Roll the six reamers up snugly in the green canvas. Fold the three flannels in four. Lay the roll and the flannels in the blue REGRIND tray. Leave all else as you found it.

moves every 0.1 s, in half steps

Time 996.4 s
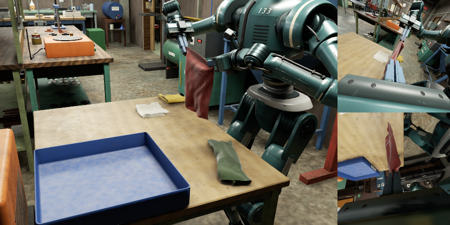C522 R518562558527574439592500539002e520554657 L537562513451527583582484554002e626569431

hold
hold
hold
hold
R496500502 L499502498499500498500
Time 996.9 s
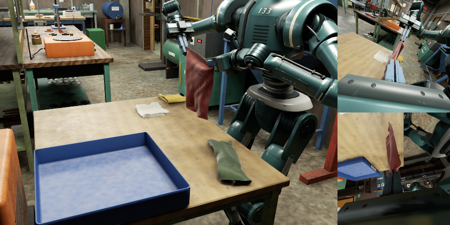C522 R518562558527574439592500539002e520554657 L537562513451527583582484554002e626569431

R496504500 L498504496
R492510497501502497500 L493512495499500494500
R488518495500504496500 L489520492500500491500
R483528493502506495500 L484528490498498487500
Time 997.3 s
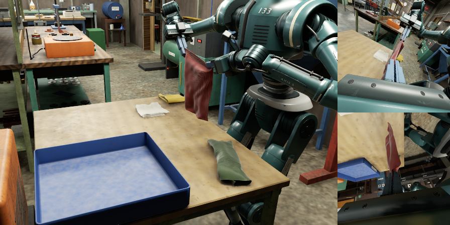C522 R517564557527574439592498538002e520555656 L536564512451528583581480555002e625570431

R481534489502508495500 L479534490498498483500
R477538489503510492500 L476540488497498481500
R474538488503510492500 L473540487497498481500
R471538488503510492500 L471538488498498479500
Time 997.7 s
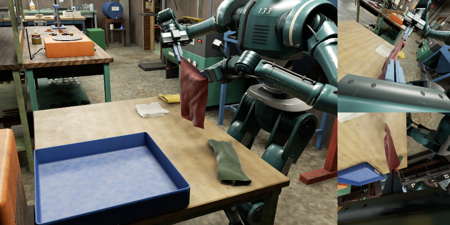C522 R512571555527574439594492532002e520558654 L531572510454535582577471556002e621572432

R469534487503512492500 L469536487498498479500
R466534486504512489500 L468534485495498478500
R466534486504512491500 L468532485495498478500
R466532486504512491500 L468532485496496479500
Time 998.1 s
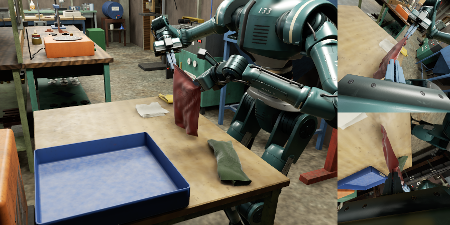C522 R505579552527574438596485524002e519562651 L524579507458543580571460558002e613574433

R466530486504512491500 L468532485495496480500
R466530486504512491500 L466530486495496482500
R464530487503512492500 L465528484495496482500
R465530484503510492500 L465530484495496485500
